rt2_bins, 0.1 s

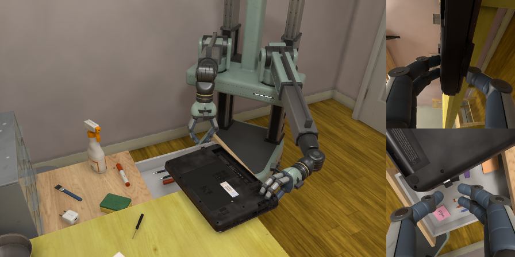R 727 91 289, 17 5 -98, 55 -84 5, 22, tips 0 -20 145, 12 19 147, -12 19 147. L 879 384 256, 91 -40 -12, -11 4 -99, 24, tips 0 21 145, 12 -20 145, -12 -21 146. Camera 1652 530 1000, -74 -38 -55, -46 89 1

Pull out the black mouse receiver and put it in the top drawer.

0 128 128 124 128 128 128 211 128 128 128 128 128 128 128 128 128 128 128 128 128 128 128 236 128 128 128 128 128 128 128 128 128
